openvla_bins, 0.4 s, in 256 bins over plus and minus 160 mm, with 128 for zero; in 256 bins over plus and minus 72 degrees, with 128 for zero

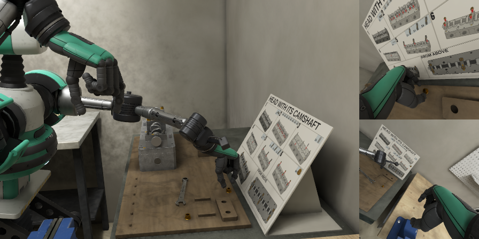R -144 -23 603, 5 97 25, 100 -6 6, 30, tips 15 16 125, 15 78 126, 6 44 74, -10 40 66, -22 39 59. L 146 186 1008, 8 96 28, -81 23 -55, 11, tips 15 -29 125, 15 -65 126, 7 -44 74, -10 -40 66, -22 -39 60. Base. Camera 1341, -5 -97 -26

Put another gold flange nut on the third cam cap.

128 128 128 128 128 128 81 128 128 128 128 128 128 128 128 128 128 128 128 128 128 128 129 139 131 128 126 128 29 128 128 128 128 128 128 128 128 128 128 128 128 128 128 128 128 128 128
